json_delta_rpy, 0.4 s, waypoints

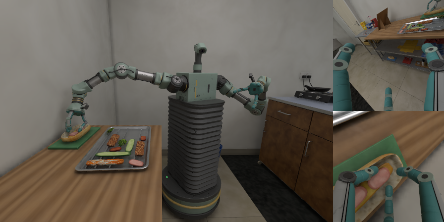R 48 -869 71, 51 -23 -83, 1 -96 28, 47, tips 0 -33 147, 24 14 145, -29 18 147. L 420 71 255, 24 -93 -27, -95 -28 12, 142, tips 0 82 147, 71 -41 147, -71 -41 147. Base. Camera 1025 -805 389, -85 46 -24, 47 88 1

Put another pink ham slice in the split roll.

{"right": {"position": {"x": 1.7, "y": 2.1, "z": 7.1}, "rotation": {"roll": 0.0, "pitch": 0.0, "yaw": -0.3}, "grip": 0.36, "thumb": {"thumb_x": 0.0, "thumb_y": -0.6, "thumb_z": 0.0}, "index": {"index_x": 4.9, "index_y": 2.4, "index_z": 1.0}, "middle": {"middle_x": -0.1, "middle_y": -1.1, "middle_z": -0.1}}, "left": {"position": {"x": -0.1, "y": -0.1, "z": 0.0}, "rotation": {"roll": 0.0, "pitch": -0.1, "yaw": 0.0}}, "base": {"forward": 0.0, "left": -0.1, "turn_left": 0.0}}
